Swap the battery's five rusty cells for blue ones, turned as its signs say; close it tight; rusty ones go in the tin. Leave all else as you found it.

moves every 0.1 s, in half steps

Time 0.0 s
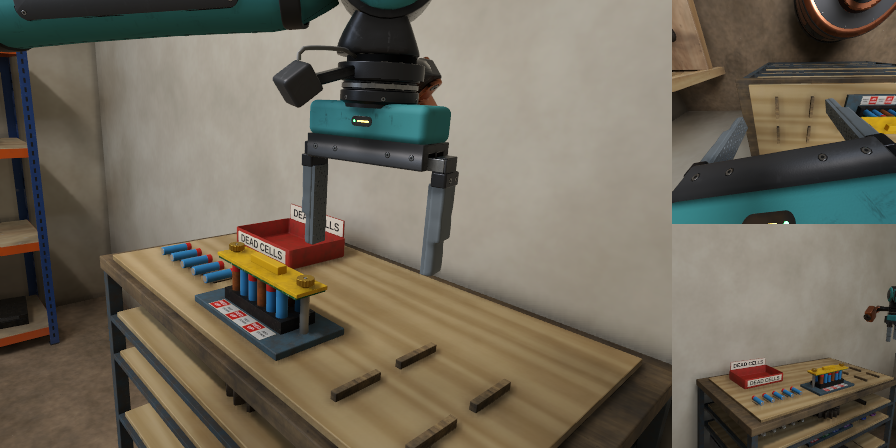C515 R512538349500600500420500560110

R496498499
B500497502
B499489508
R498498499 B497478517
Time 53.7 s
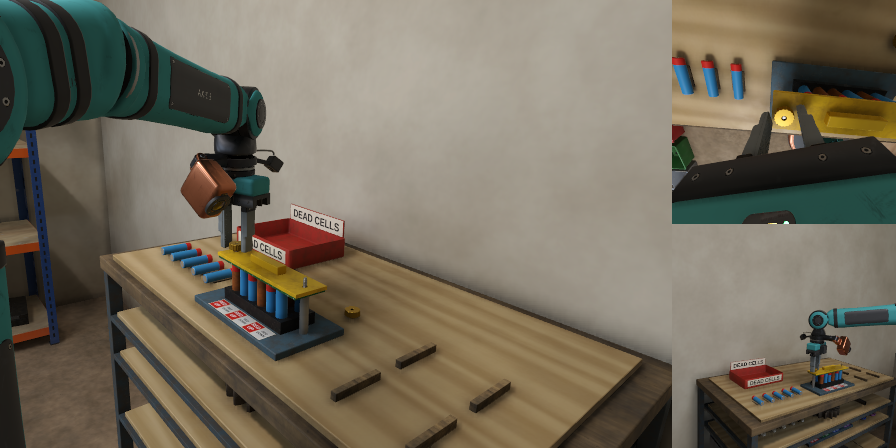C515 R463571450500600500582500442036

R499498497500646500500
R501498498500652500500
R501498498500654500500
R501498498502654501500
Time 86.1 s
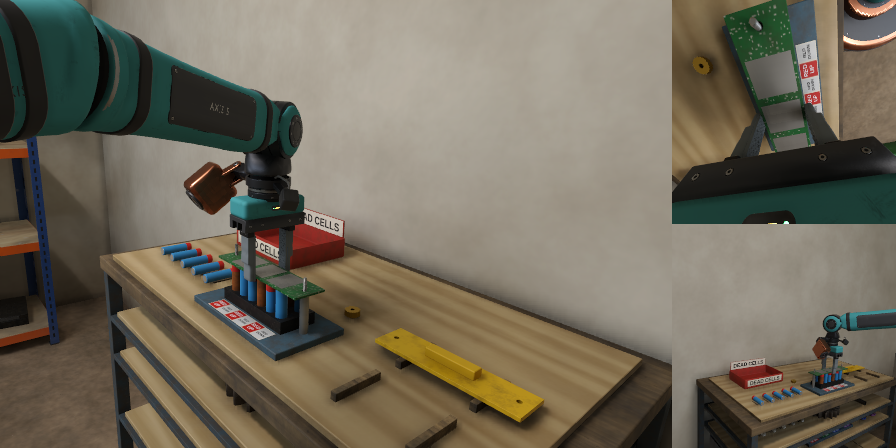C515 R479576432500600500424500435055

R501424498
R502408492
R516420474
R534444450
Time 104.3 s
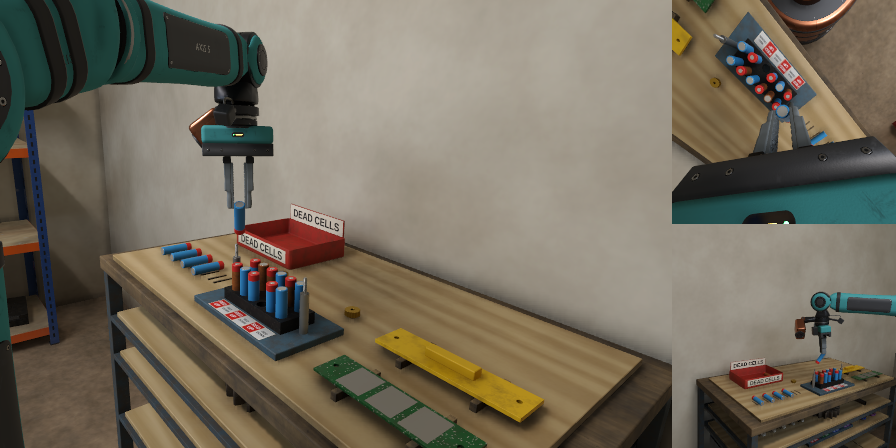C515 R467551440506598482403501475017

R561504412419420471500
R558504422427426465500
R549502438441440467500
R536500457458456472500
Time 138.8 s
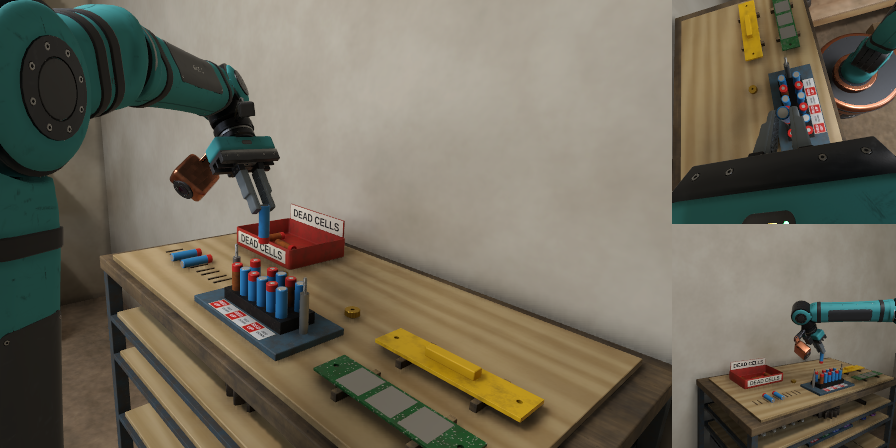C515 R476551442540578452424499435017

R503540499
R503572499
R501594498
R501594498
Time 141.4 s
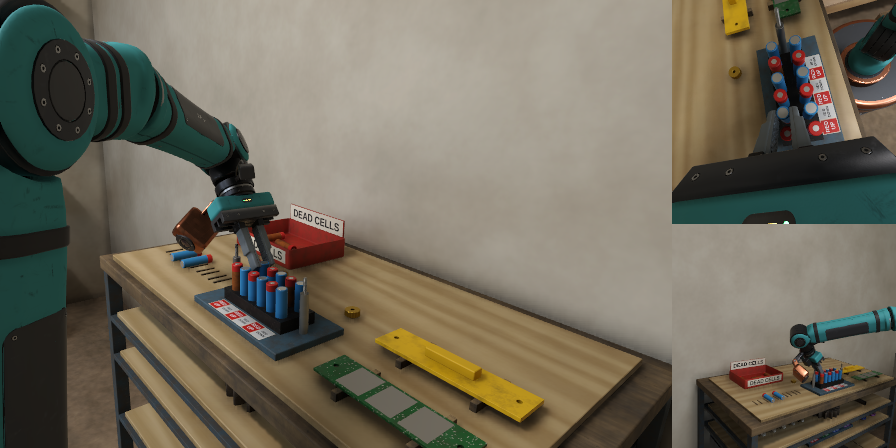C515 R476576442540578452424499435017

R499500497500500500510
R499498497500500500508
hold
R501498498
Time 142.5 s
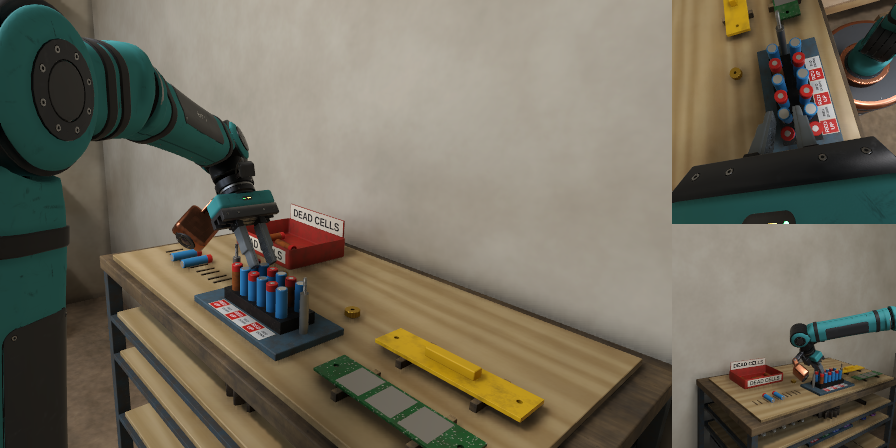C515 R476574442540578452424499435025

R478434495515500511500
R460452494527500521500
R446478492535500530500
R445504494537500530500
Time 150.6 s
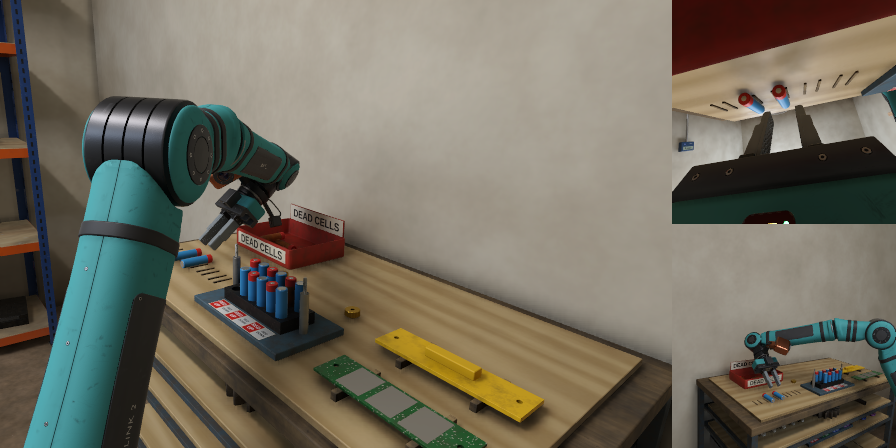C515 R439584492443566451565500424032

hold
hold
R501514498
R501528498
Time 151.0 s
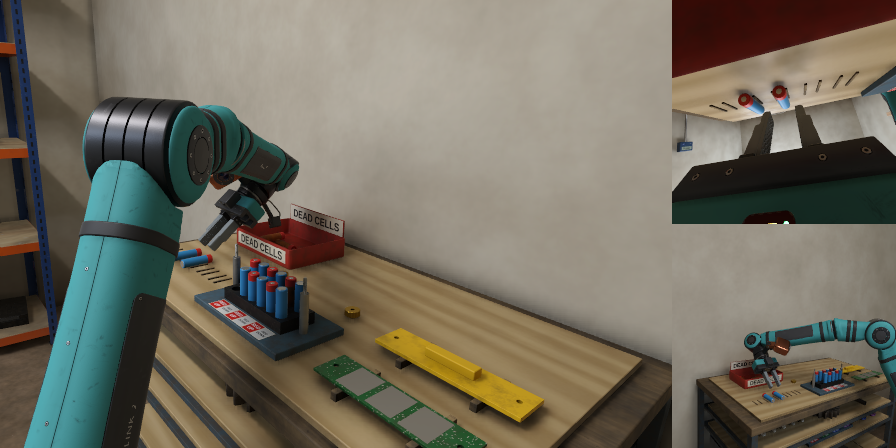C515 R439585492443565450566500425032

R501542498
R501544498
R501532498
hold
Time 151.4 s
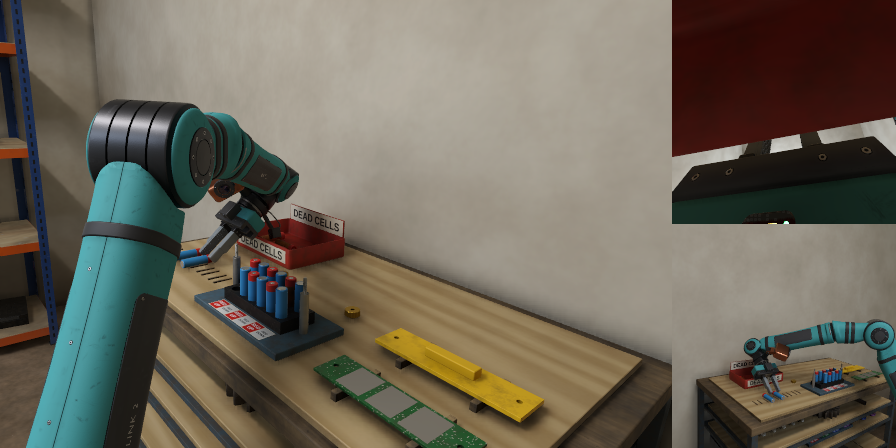C515 R439591492443565450566500425032

hold
hold
R498500499500500500475
hold
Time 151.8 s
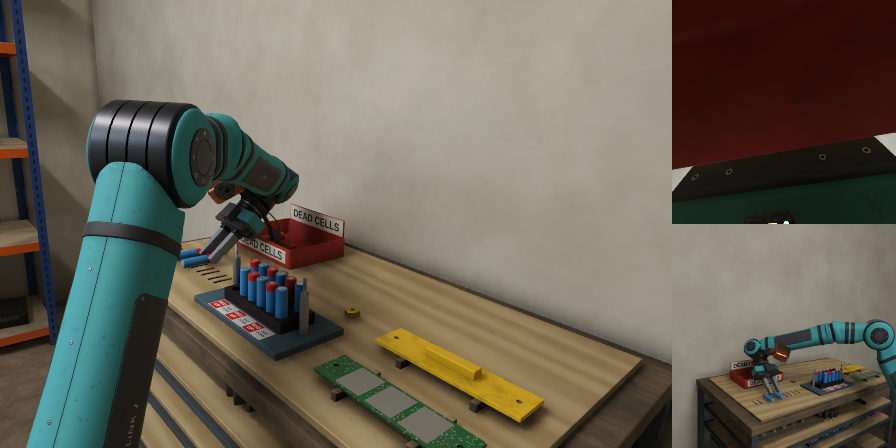C515 R439592492443565450566500424019

hold
R501498498
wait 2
R501476496503500499500
R502452492504504495500
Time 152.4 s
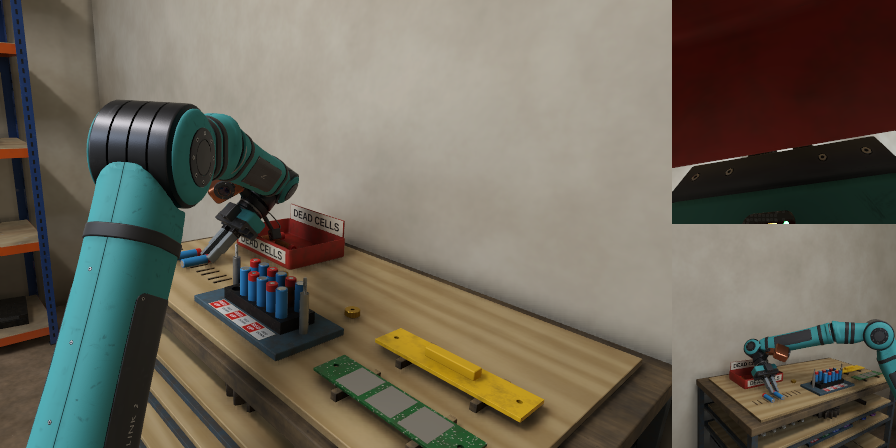C515 R439591492443566451566500424017

R509412478514512483500
R516380461524522470500
R526354441533534454500
R533344426539542443500
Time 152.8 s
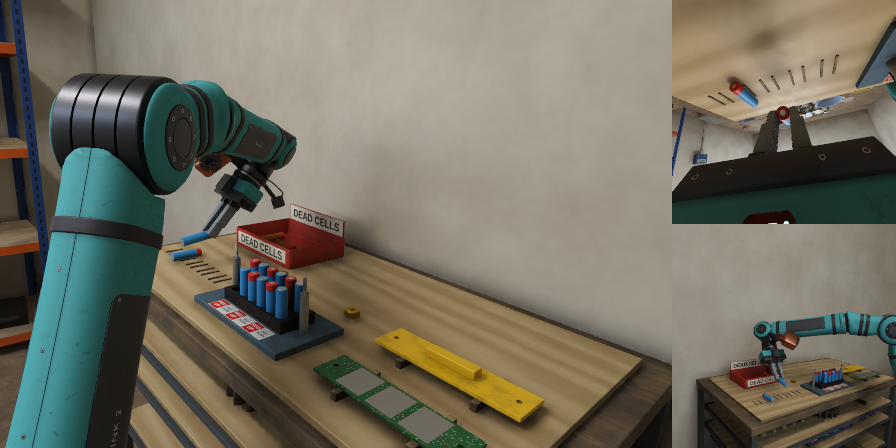C515 R442574487450579465556499417017

R540346418540548433500
R545360414537550428500
R549392410534550425500
R551426409529550421500
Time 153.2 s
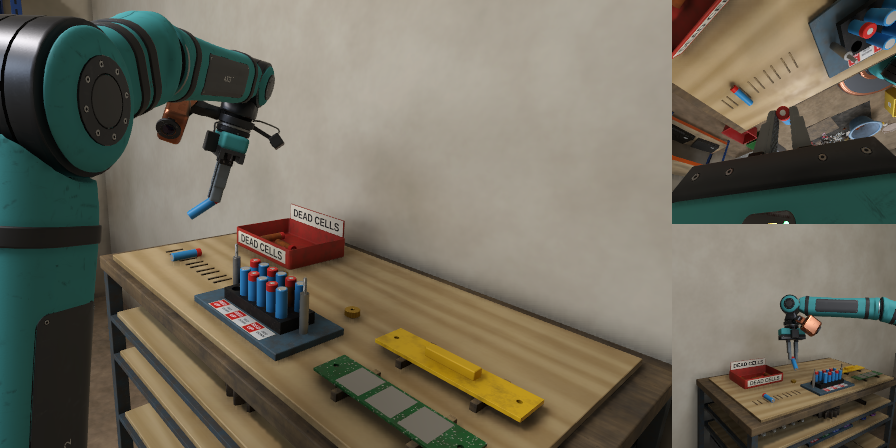C515 R448554474478597492533499405017

R552460405523550419500
R553480403517550417500
R554492399511550416500
R553498397505550416500
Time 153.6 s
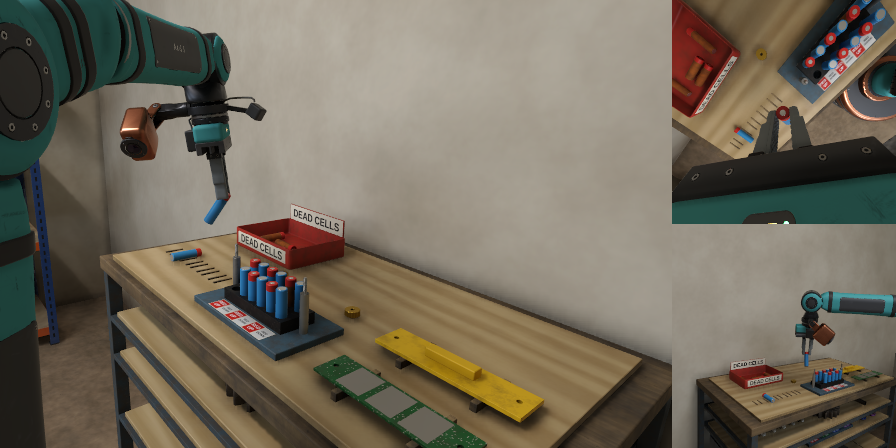C515 R456551460520598501506500400017

R551502396501548416500
R548504400495546421500
R539504414493540433500
R529502432491532447500
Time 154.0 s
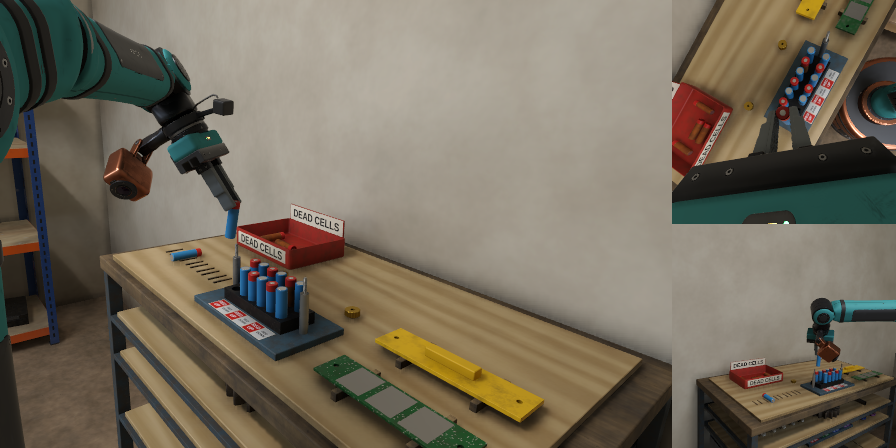C515 R463551445556583491482501402017

R518500455
R510500476495512482500
hold
hold
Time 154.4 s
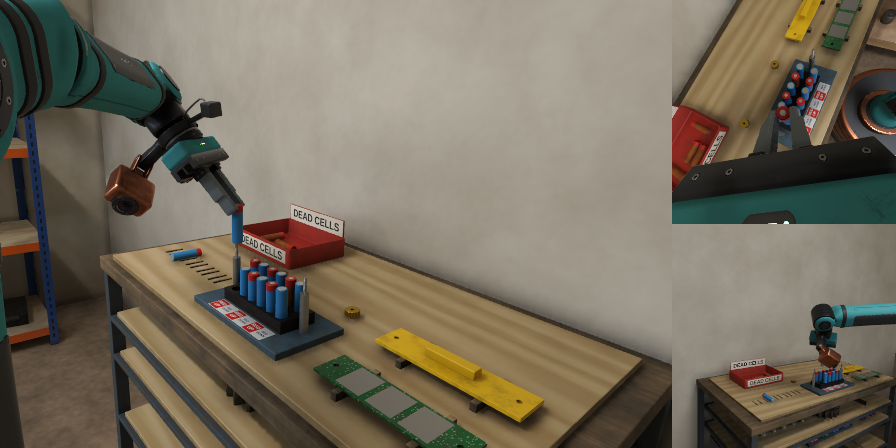C515 R465552441564576485476501403017

hold
R499498497
R499500497
R499516497
R501538496497500501500
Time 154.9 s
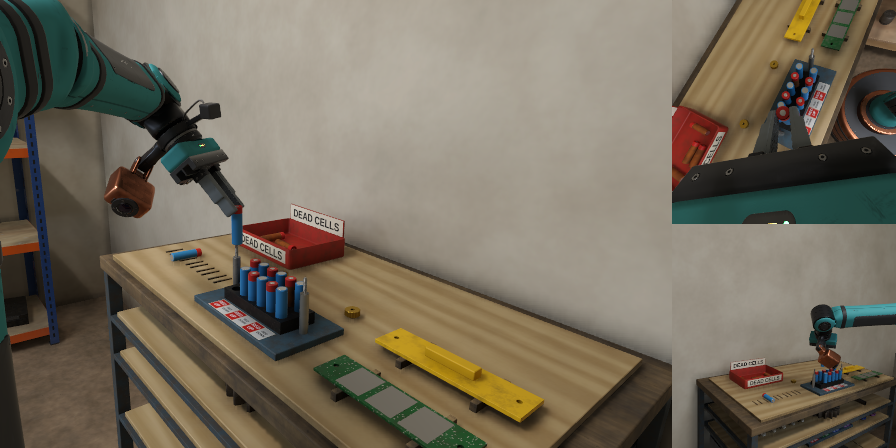C515 R465553441564576484476501403017

R501570496
R501592496
R501594498
R501580498
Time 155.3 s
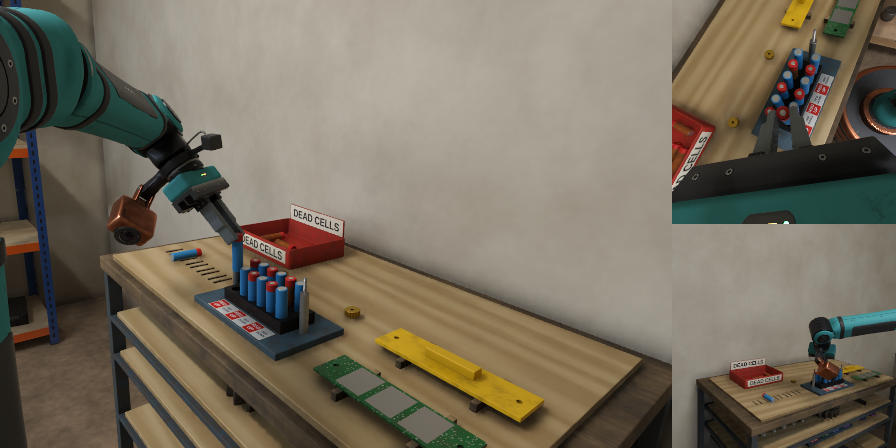C515 R465566441564575483475499403017

R501552498
hold
hold
hold
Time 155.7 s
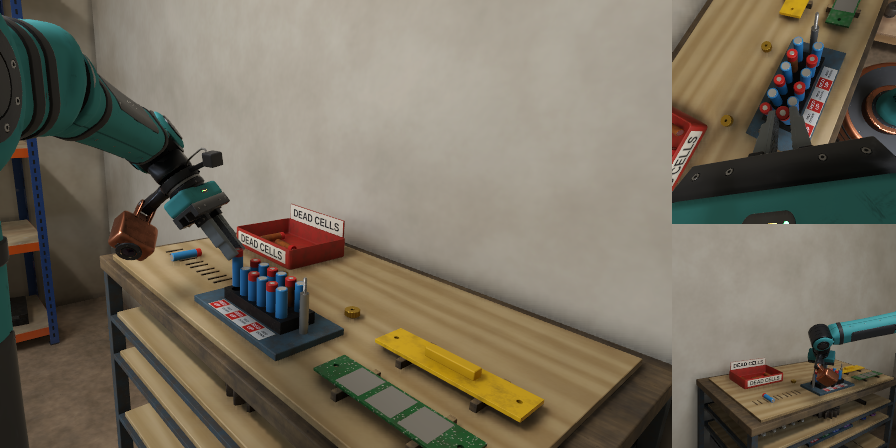C515 R465571441563576483475499403017

hold
R499498497
hold
R499502497
R501506498
R501510498
R501512498
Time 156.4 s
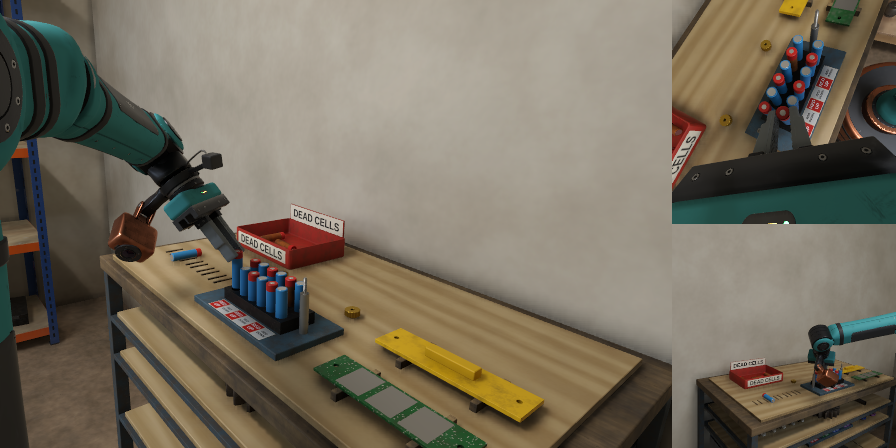C515 R465572441563576483475499403017

R501514498
R501514498
R501514498
R501514498
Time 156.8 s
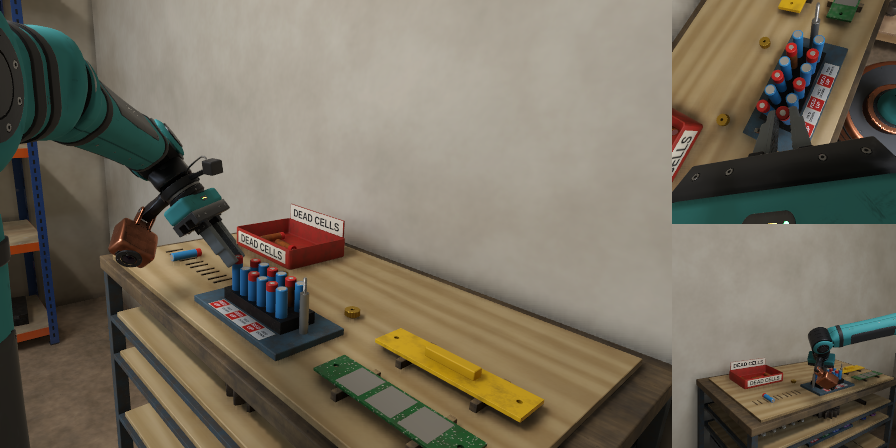C515 R465574441563576483476499403017

R499512497
R499512497
hold
R501504498
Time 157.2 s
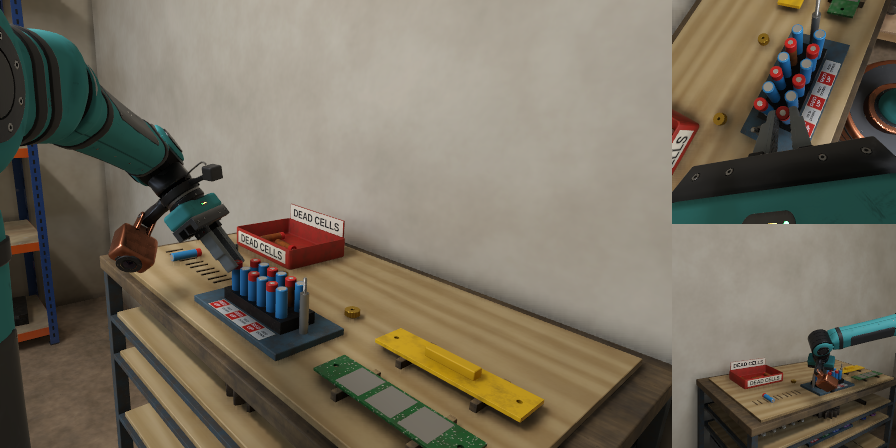C515 R465576441563576484475499403017

hold
hold
hold
R501498498501500498510
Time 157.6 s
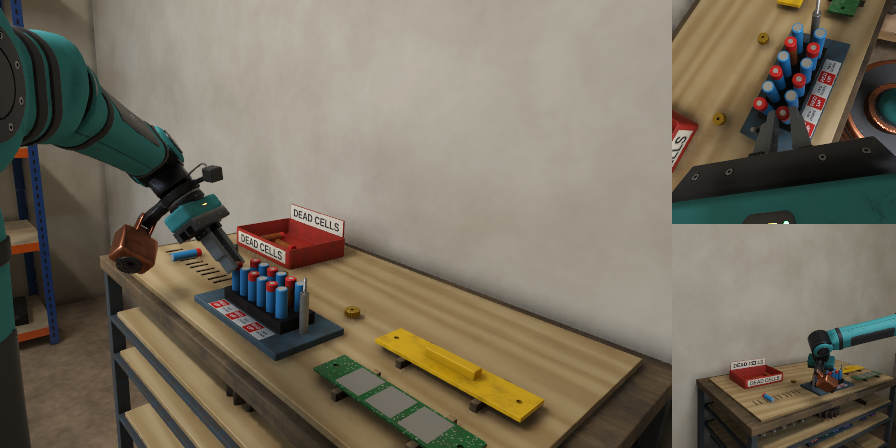C515 R465577441563576484475499403019

R501498498501500498508
hold
hold
hold
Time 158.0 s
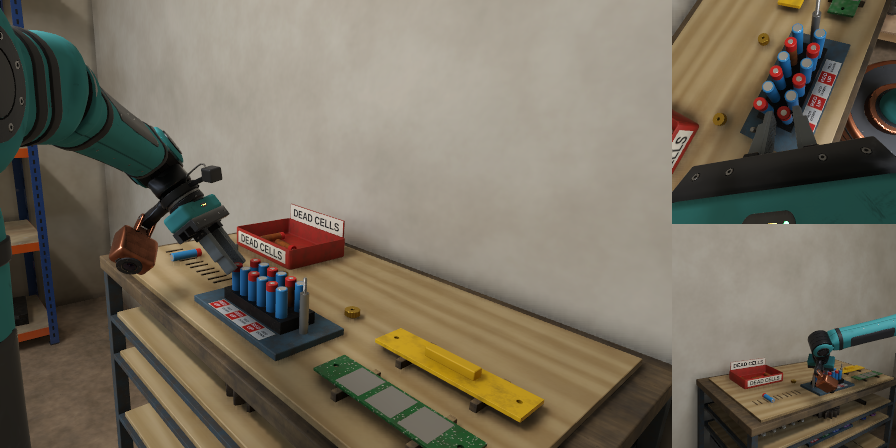C515 R465577441564575484475500403025

hold
hold
hold
hold
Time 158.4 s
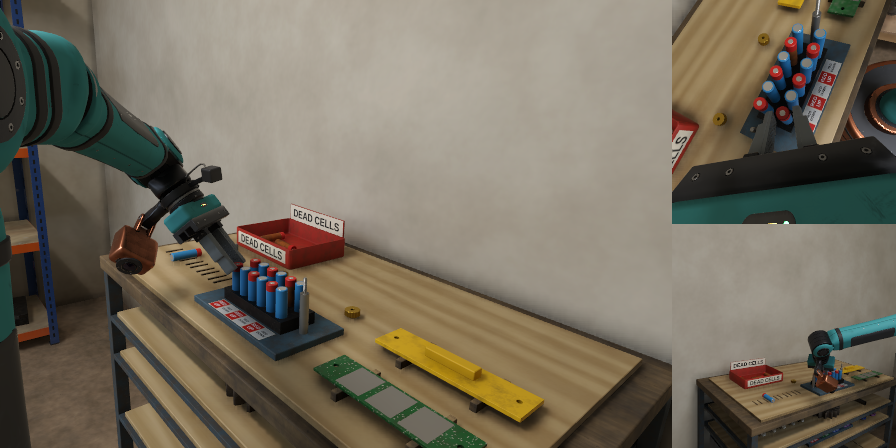C515 R465577441564575484475500403025

hold
R501478498
R501454498
R501426498
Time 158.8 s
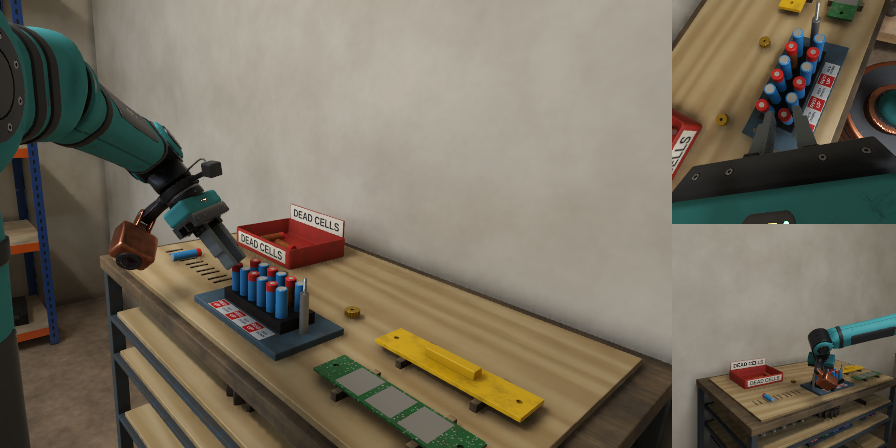C515 R465573441564575484476500403025

R503410497501502503500
R516424488503512509500
R532446476507524519500
R559474459513542533500
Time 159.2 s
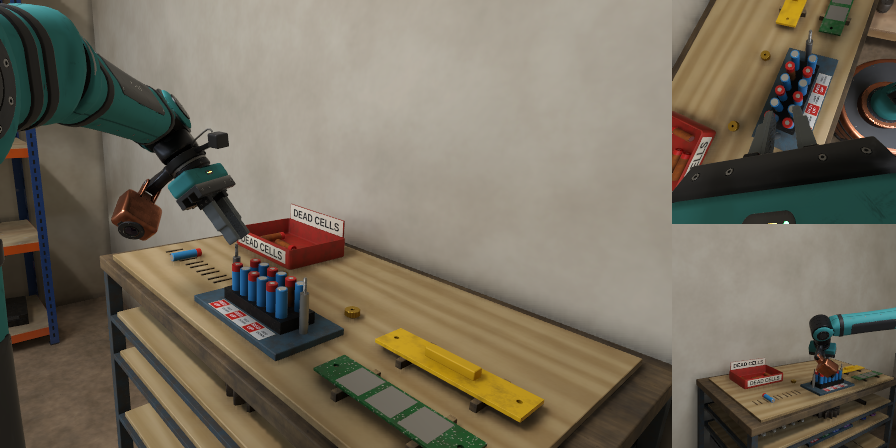C515 R467563439558579481469500405025

R581492448520558544500
R595508442528568551500
R599520443533572550500
R587534449533564542500
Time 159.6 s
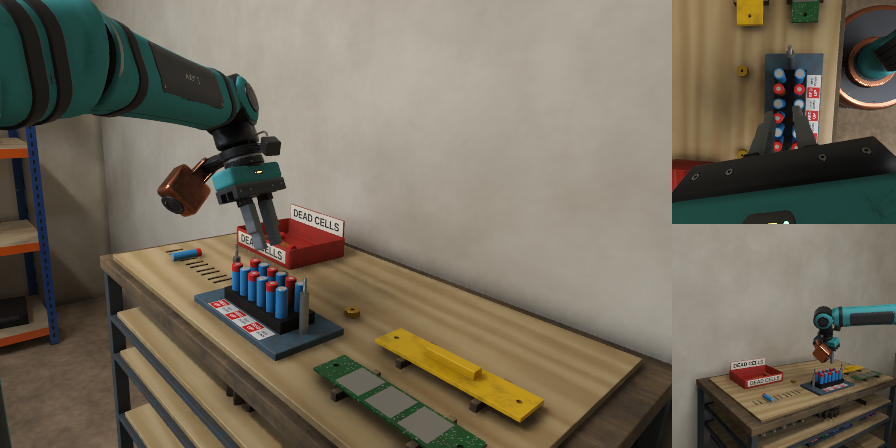C515 R481564431528593478439500421025

R571542461528552532500
R546538474521534521500
hold
R511510493505508504500
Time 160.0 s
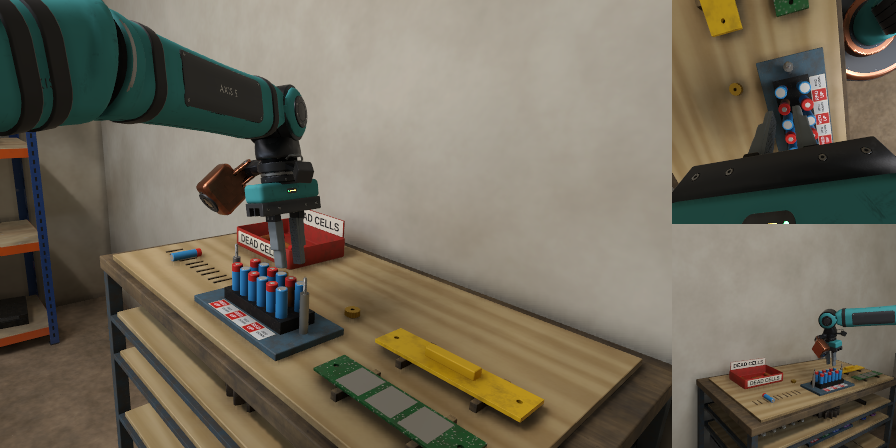C515 R489570428513598484425500434025

hold
hold
hold
R499514497
R499530497
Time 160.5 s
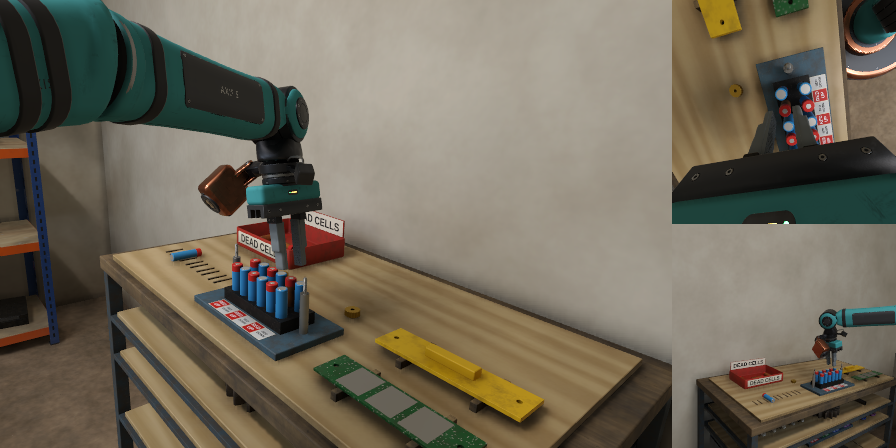C515 R489570427513598484424500435025

R499544497
R501546498
R499536497
hold
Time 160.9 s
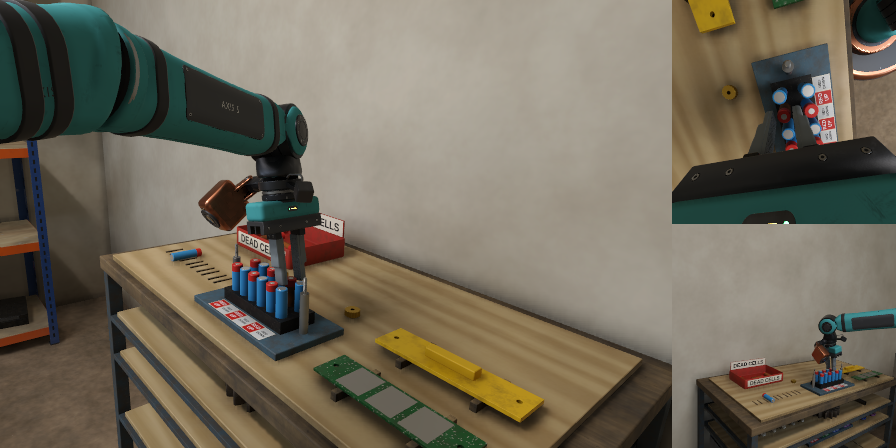C515 R489577427514598484424500434025

hold
hold
hold
R501498498500500500483
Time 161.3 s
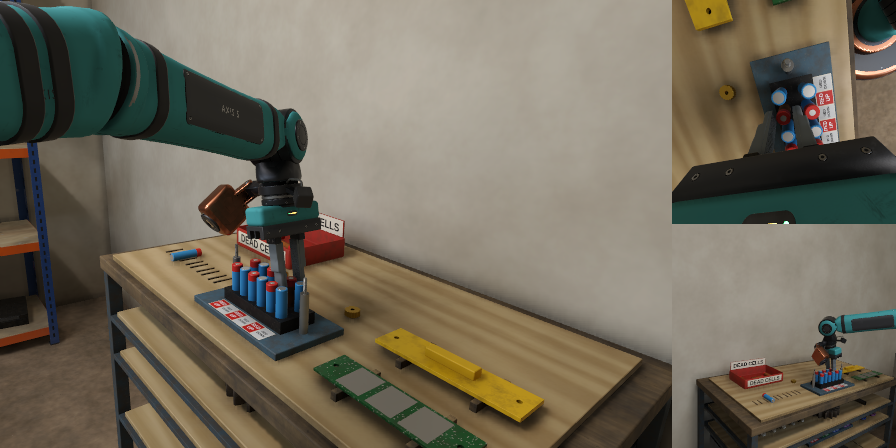C515 R489578427514598484424500434025

hold
hold
hold
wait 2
R498478499
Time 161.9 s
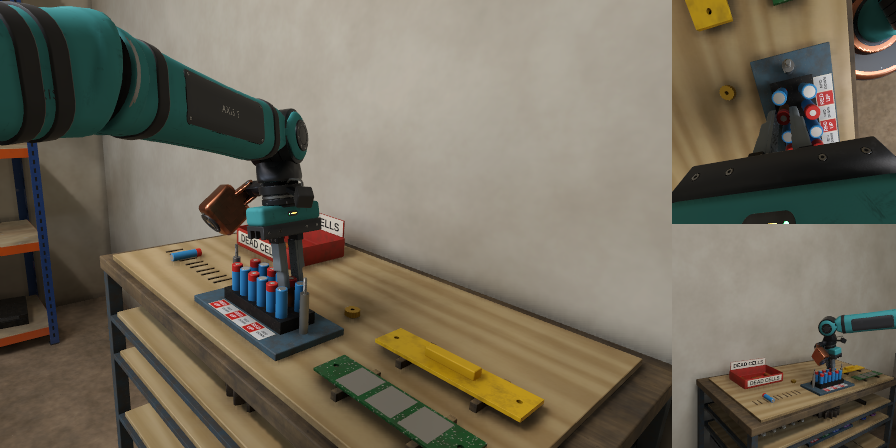C515 R489578427514598484424500434017

R498452499
R498414499
R499386497
R500378500
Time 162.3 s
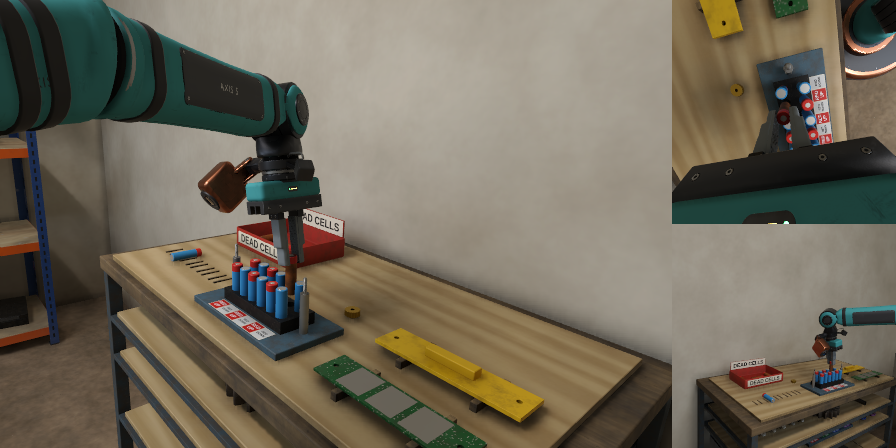C515 R489566427513598484425500434017

R500388506502500501500
R500422535508502507500
R498456573515502513500
R500480617523500520500
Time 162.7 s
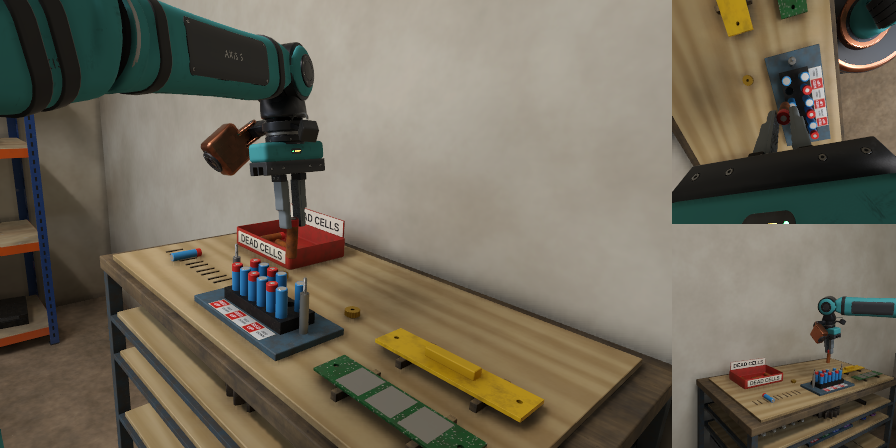C515 R489555434510599489424500435017

R499494652530500526500
R496496675535500530500
R497496685539500531500
R495496691540500533500
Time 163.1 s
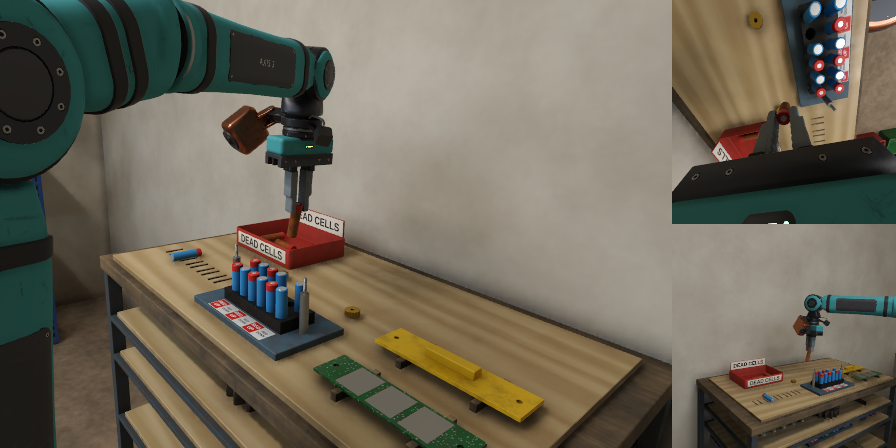C515 R489554459495600505424499435017

R497496692540500533500
R497494692540500533500
R497496692542500534500
R497502692542500534500
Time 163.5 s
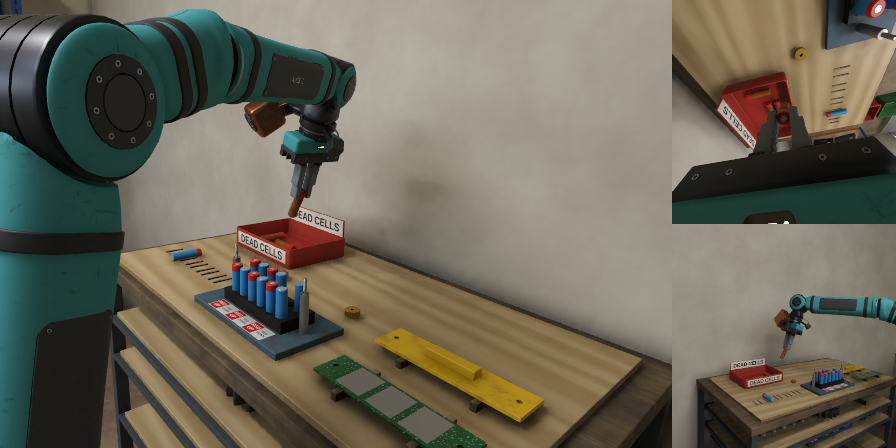C515 R488554489478594525424499435017

R498518690542500534500
R497552679539500531500
R499588661535500528500
R498620621527502521500
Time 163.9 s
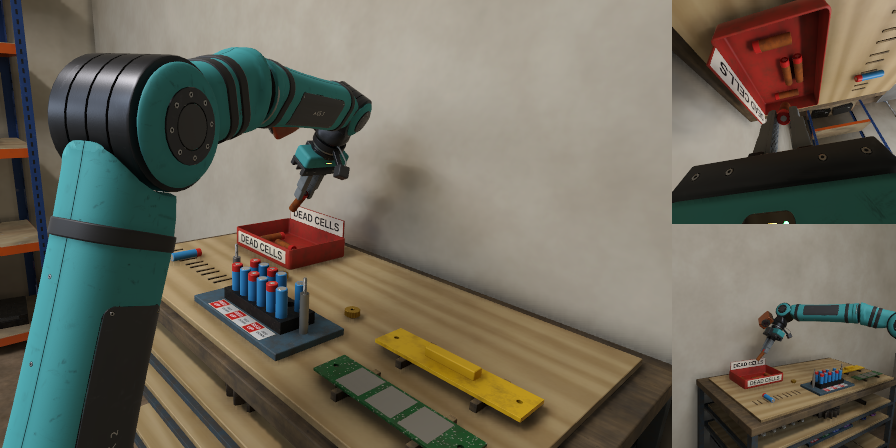C515 R488562516463583542425499434017

R499634579
R498622539510502507500
R497598516
R497562503
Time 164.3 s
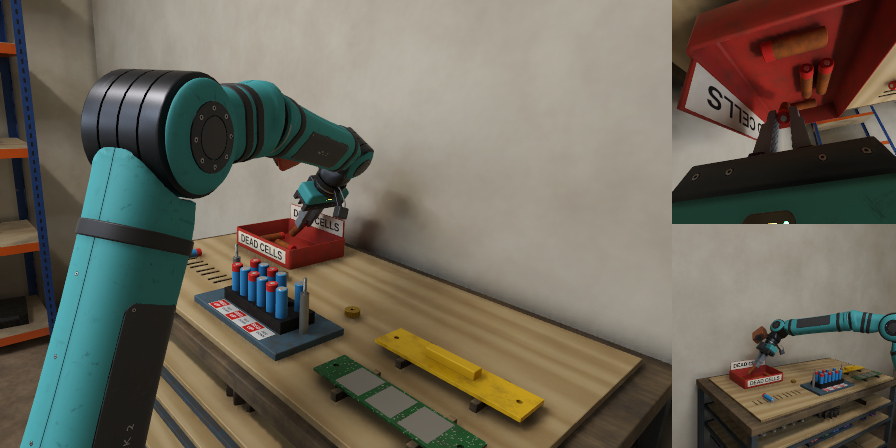C515 R488580523460579547424500435017

R498532499
hold
hold
hold
hold
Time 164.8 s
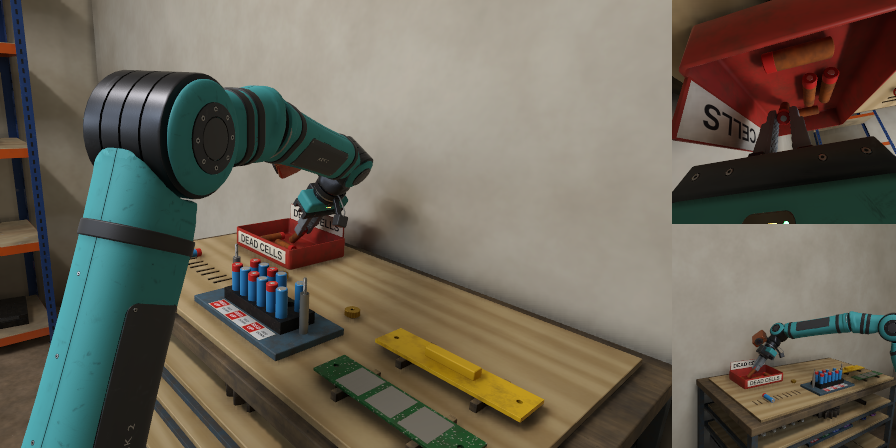C515 R488583523460579547424500435017

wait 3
R498496499
hold
hold
R498496499500500500511
hold
hold
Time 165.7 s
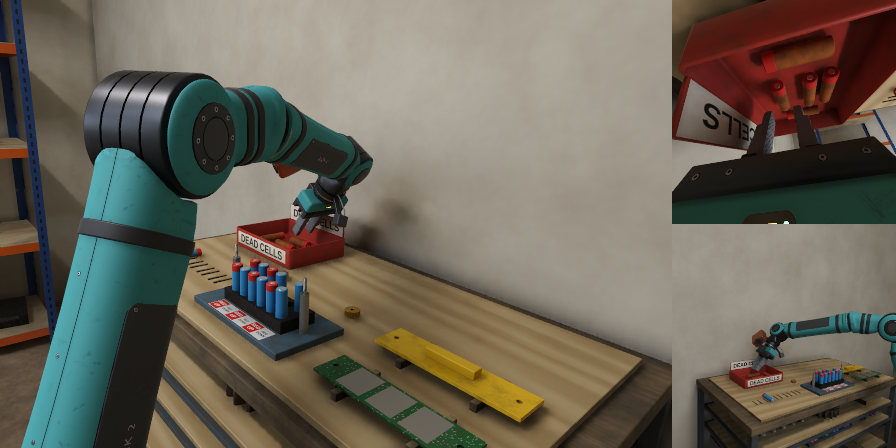C515 R488583523460579547424500435028

hold
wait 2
R478490491502484501500
R451484483504466501504
R410476472505436504500
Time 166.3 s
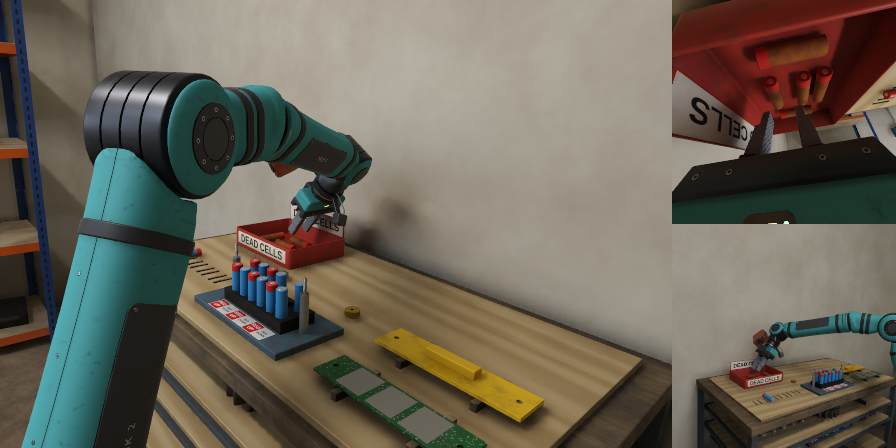C515 R484582522455578543430500428032

R378474462504412508500
R353478453503392509500
R341486445503380511500
R337492439502374513500
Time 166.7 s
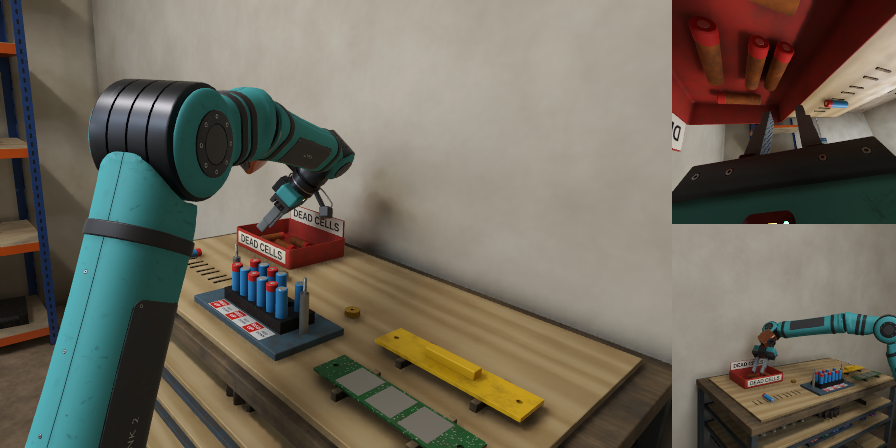C515 R463579515436576515477501403032

R339498438500372515500
R344510435495374515500
R355520441493378515500
R380526448492398512500
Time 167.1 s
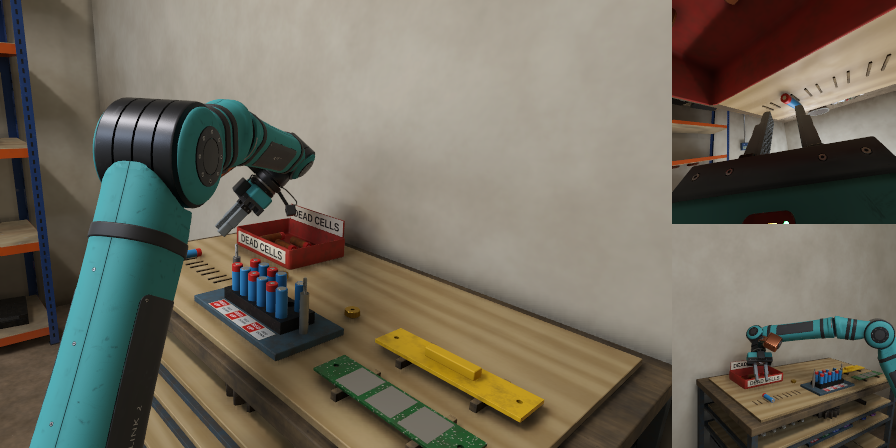C515 R440581506436571472541500409032

R407526461493420508500
R443518474496450505500
R469510484497472503500
hold
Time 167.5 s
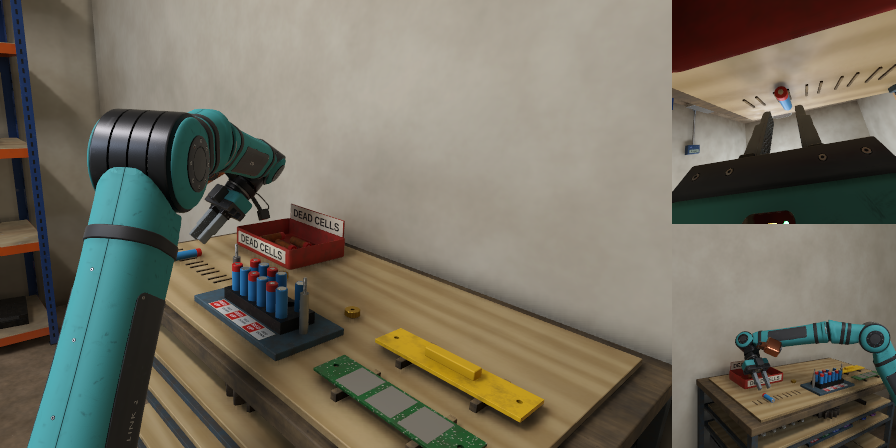C515 R431584503444569453564500424032

hold
hold
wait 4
R503498499
hold
